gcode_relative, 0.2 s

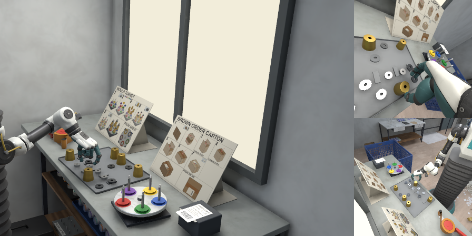R 362 -376 98, 0 0 -100, 32 -95 0, 50, tips 15 14 124, 23 79 125, 7 79 125, -10 40 66, -22 39 60. Base. Camera -797 -1441 827, 83 46 -31, 50 -86 7

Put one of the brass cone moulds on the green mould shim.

G91 G1 X-0.7 Y0.8 Z-9.2 A0.1 B0.0 C-1.8 S50.8
